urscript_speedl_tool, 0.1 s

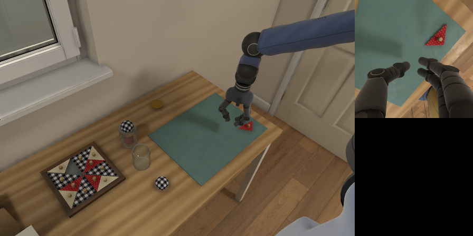R 291 825 790, 0 100 -1, 96 0 -30, 18, tips 0 -21 177, 15 20 178, -15 20 178. Camera 1691, 4 72 69, 100 -6 0

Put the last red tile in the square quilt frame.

speedl(in_tool([0.127, 0.178, 0.070, -0.02, -0.02, -0.01]), a=5)
rq_move(224)
set_thumb([0.000, 0.000, 0.000])
set_index([0.000, 0.000, 0.000])
set_middle([0.000, 0.000, 0.000])
